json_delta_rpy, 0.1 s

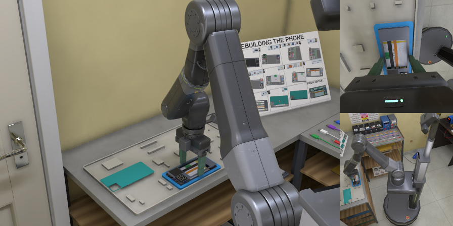R 528 -15 32, 0 0 -100, -93 -38 0, 71. Base. Camera -556 429 866, 83 -28 -48, -32 -95 1

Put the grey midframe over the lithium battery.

{"arm": {"grip": 0.62}}
